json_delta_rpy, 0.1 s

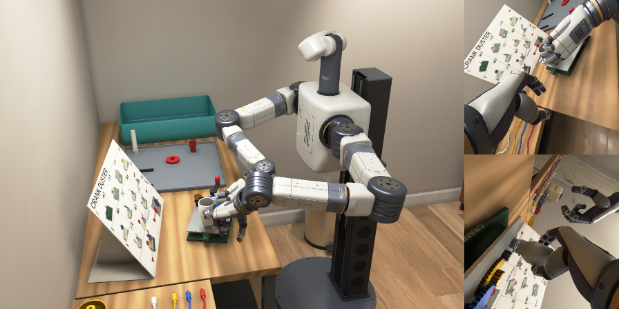R 531 240 115, 94 -22 -27, 23 97 0, 48, tips 15 17 124, 24 79 125, 7 79 125, -10 43 56, -22 42 51. L 489 411 132, 0 0 -100, -64 77 0, 40, tips 15 -20 124, 23 -75 125, 6 -75 125, -10 -41 65, -22 -39 59. Base. Camera 677 1453 926, -16 -88 -45, -98 20 -2

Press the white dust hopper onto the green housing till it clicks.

{"right": {"position": {"x": 0.0, "y": -0.5, "z": -1.9}, "rotation": {"roll": 0.1, "pitch": 0.3, "yaw": 0.0}, "grip": 0.34}}
